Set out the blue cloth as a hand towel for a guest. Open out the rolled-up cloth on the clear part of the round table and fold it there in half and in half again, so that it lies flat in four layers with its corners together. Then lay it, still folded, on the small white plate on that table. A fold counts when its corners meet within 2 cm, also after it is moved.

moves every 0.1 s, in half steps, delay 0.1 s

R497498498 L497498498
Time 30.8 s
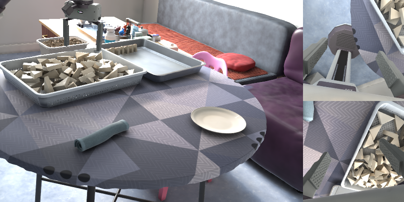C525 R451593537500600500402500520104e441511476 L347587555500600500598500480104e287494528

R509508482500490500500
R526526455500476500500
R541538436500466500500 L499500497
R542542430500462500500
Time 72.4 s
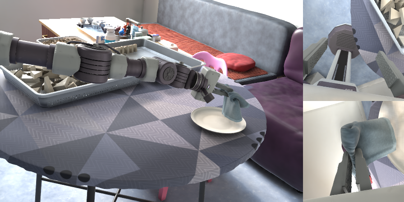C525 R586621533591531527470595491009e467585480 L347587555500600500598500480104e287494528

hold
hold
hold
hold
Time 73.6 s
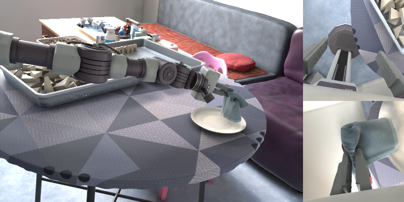C525 R586621533591531527470595491009e467585480 L347587555500600500598500480104e287494528

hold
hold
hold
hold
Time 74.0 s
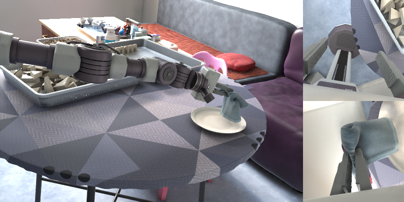C525 R586621533591531527470595491009e467585480 L347587555500600500598500480104e287494528

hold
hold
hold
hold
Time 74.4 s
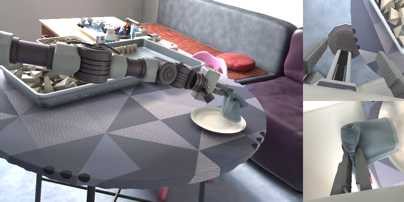C525 R586621533591531527470595491009e467585480 L347587555500600500598500480104e287494528

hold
R503508499502500497500
R508520498
R499524497502500501500
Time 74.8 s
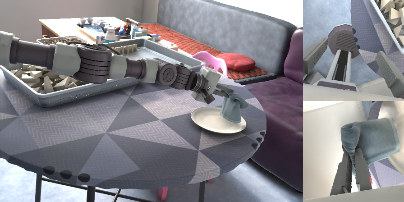C525 R587624533591530528471595491009e466588484 L347587555500600500598500480104e287494528

R485518493499502509500
R470510488497500517500
R456506484493500522500
R445512482494500525500
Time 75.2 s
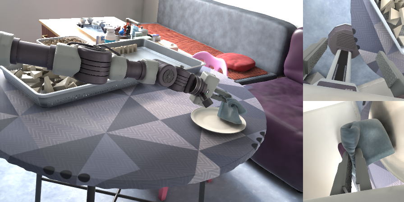C525 R583627531588540527462592489009e468585478 L347587555500600500598500480104e287494528

R442522483492500528500
R442534483491500532500
R447542483490500534500
R453550485491500530500
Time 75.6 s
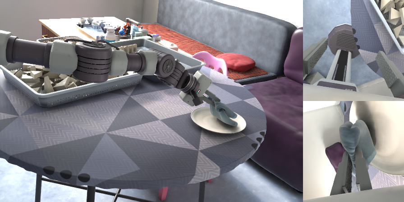C525 R572634528578558524445582484009e468581471 L347587555500600500598500480104e287494528

R463554488491500525500
R475558491491500525500
R483556494491500525510
R489532498495500518509
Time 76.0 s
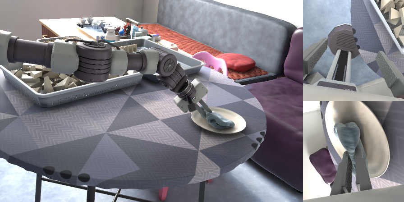C525 R568646527567572520431570479011e468583479 L347587555500600500598500480104e287494528

R496502500497500508519
R499484497
R499482497
hold
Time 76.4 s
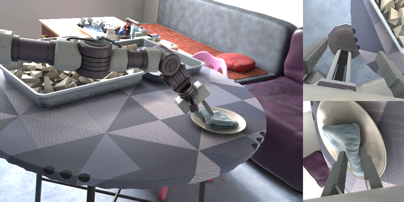C525 R568645527564574520429567478030e467582485 L347587555500600500598500480104e287494528

hold
hold
R497496498
R492494497500500500506
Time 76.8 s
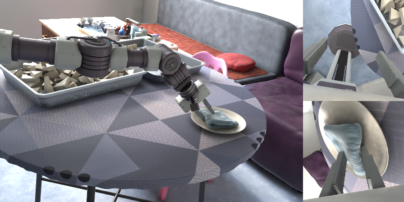C525 R568645527564574519429567478030e467582486 L347587555500600500598500480104e287494528

R484488495
R476480490
R470470488
R469456490
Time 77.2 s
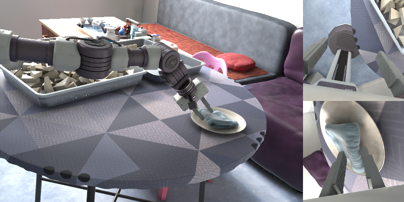C525 R565642526564574519429567478030e468580476 L347587555500600500598500480104e287494528

R472438492
R482426487501500503527
R495420473498500506500
R503420462496500510540
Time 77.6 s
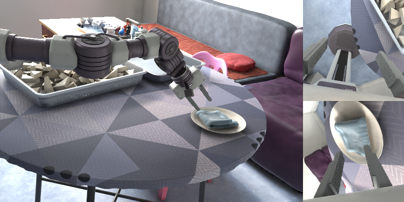C525 R562628523563575519428566478049e469575471 L347587555500600500598500480104e287494528

R504420460497500512500
R506418461498500511540
R506416461496500510537e489424555
R501436468496500510500e486426548
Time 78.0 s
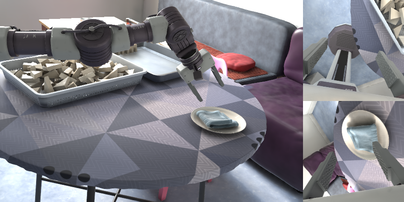C525 R563612515557581518423559477085e468565478 L347587555500600500598500480104e287494528

R496464483e491454530
Re496486514
hold
hold
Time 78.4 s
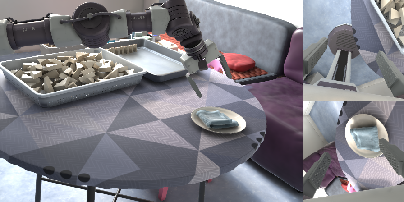C525 R564608513554582517421557476104e467559481 L347587555500600500598500480104e287494528

R496504502493488493495
R497510508484476488490
R499516509478468486500
R501516510478468486493
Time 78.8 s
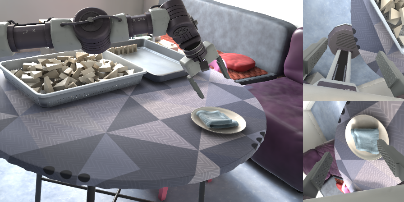C525 R564610515557580517430559460094e468564479 L347587555500600500598500480104e287494528

R501516510480468487500
R501516510480468487494
R501514510478468486500
R499514509478468486494
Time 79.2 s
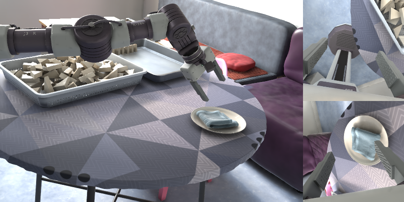C525 R565614517561577518447557437083e468568476 L347587555500600500598500480104e287494528

R500514512478470486500
R501514510478470486494
R501514510476470485500
R501514510476470485494
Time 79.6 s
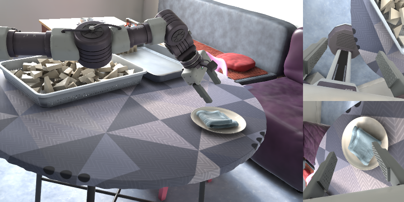C525 R566618519564574519468549419073e469571473 L347587555500600500598500480104e287494528

R500514512478470486500
R501514510478472486493
R504514509476472485500
R502514511475472484493
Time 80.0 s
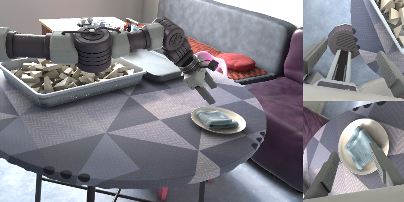C525 R567621522567571520490536407061e469573472 L347587555500600500598500480104e287494528

R501514510475472484500
R501514510476472485494
R502514511475474487500
R502514511474474486494
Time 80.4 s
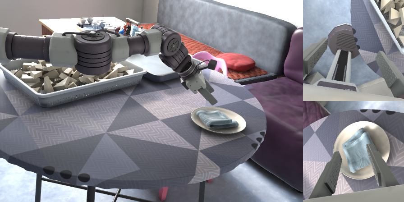C525 R568625524570568521512518402051e469574471 L347587555500600500598500480104e287494528

R502514511475474484500
R501512510476474485500
R500506504483484489500
R497500501493494496500
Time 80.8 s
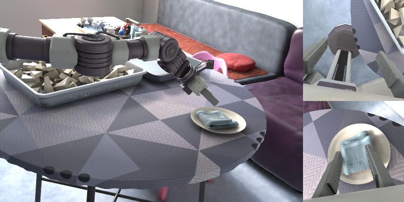C525 R569628527573565522529500404045e469576471 L347587555500600500598500480104e287494528

hold
hold
R483518494499500497497
R467540489499498494494
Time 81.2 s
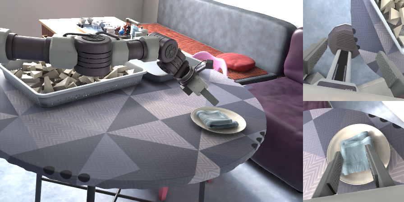C525 R568629527574564522529499404045e469576470 L347587555500600500598500480104e287494528

R457554482499496494500
R460554484500496496500
R476546492499498497500
R496538500
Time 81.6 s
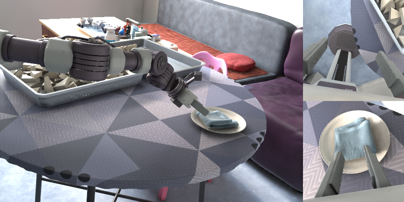C525 R561640524575562523531497405039e468577461 L347587555500600500598500480104e287494528

R510522504500498500500
R513510506500496500500
R514500504500494500500
R512496503500490500500
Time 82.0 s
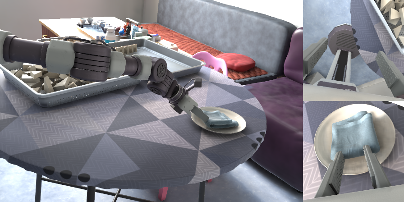C525 R564644525575562524533497406039e468579465 L347587555500600500598500480104e287494528

R510496504500490500500
R508496505500490500500
R510498504500492500500
R509498501501494498500
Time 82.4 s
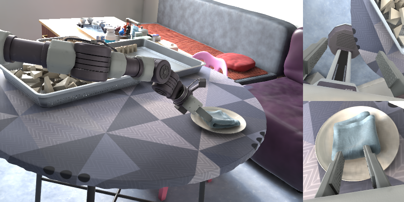C525 R567644526573562529540497408039e468579466 L347587555500600500598500480104e287494528

hold
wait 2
R498496499
R498494499
R494486498
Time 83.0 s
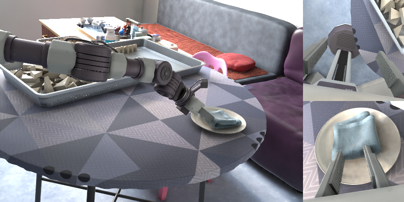C525 R568644526573562531541497409039e468580467 L347587555500600500598500480104e287494528

R494476494
R513460482503506495500
R536450469506514490500
R555456461507518488500
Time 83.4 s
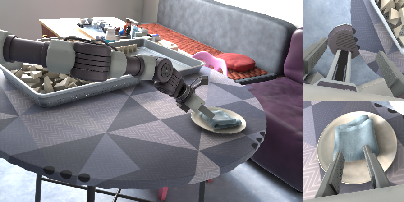C525 R569638524575560529538498408039e468578465 L347587555500600500598500480104e287494528

R560470462509516489500
R541484476505510492500
R515492488
R498494496501502498500
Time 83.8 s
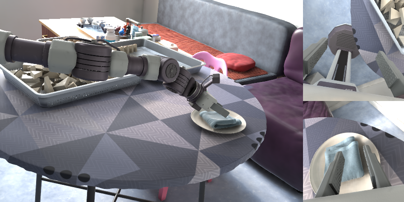C525 R579634519581554525530500404039e468580469 L347587555500600500598500480104e287494528

hold
R497496498
R502510501500500500494
R511534505
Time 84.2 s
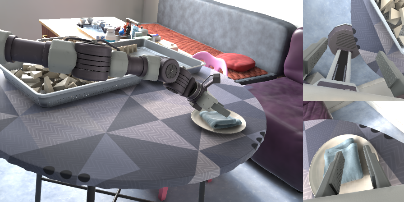C525 R580633518581553524529500404039e468580470 L347587555500600500598500480104e287494528

R512544503
R506538502
R501524498
R497512498
